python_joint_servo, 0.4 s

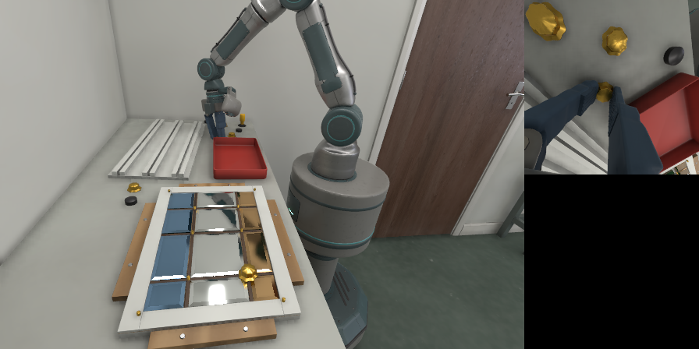R joints 29 24 113 5 55 -75, 421 -192 16, -14 17 -98, -66 72 22, 23. Torso joints 44. Base. Camera 440 808 405, -17 -86 -48, -99 15 8
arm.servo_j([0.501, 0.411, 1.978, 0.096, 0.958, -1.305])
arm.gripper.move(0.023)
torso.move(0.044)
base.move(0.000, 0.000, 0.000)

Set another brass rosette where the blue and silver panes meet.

arm.servo_j([0.500, 0.404, 1.971, 0.094, 0.975, -1.301])
arm.gripper.move(0.019)
